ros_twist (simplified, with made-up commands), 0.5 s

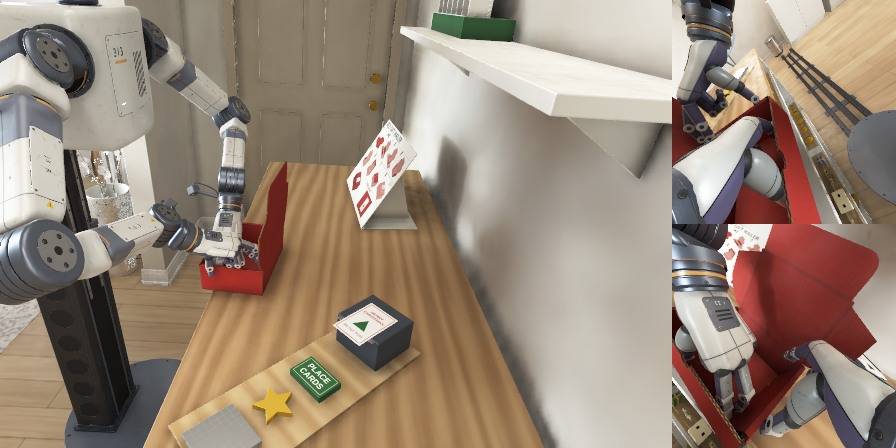R 344 -73 895, 17 27 -95, 92 31 26, 96, tips 15 -9 123, 23 102 126, 6 106 125, -10 40 66, -21 39 60. L 291 20 842, 0 0 -100, -3 100 0, 96, tips 15 12 123, 24 -105 125, 6 -106 125, -10 -40 66, -21 -39 60. Camera 574 -954 1485, 2 89 -46, 100 1 6

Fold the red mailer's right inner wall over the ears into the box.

right_twist: {linear: {x: -0.004, y: -0.009, z: 0.009}, angular: {x: 0.08, y: -0.30, z: -0.22}}
right_gripper: {position: 0.096}
right_thumb: {thumb_x: 0.000, thumb_y: 0.000, thumb_z: 0.000}
right_index: {index_x: 0.000, index_y: 0.000, index_z: 0.000}
right_middle: {middle_x: 0.000, middle_y: 0.000, middle_z: 0.000}
right_ring: {ring_x: 0.000, ring_y: 0.000, ring_z: 0.000}
right_little: {little_x: 0.000, little_y: 0.000, little_z: 0.000}
left_twist: {linear: {x: -0.002, y: -0.022, z: -0.003}, angular: {x: 0.00, y: 0.00, z: 0.00}}
left_gripper: {position: 0.096}
left_thumb: {thumb_x: 0.000, thumb_y: 0.000, thumb_z: 0.000}
left_index: {index_x: 0.001, index_y: -0.004, index_z: -0.001}
left_middle: {middle_x: 0.000, middle_y: 0.000, middle_z: 0.000}
left_ring: {ring_x: 0.000, ring_y: 0.000, ring_z: 0.000}
left_little: {little_x: 0.000, little_y: 0.000, little_z: 0.000}
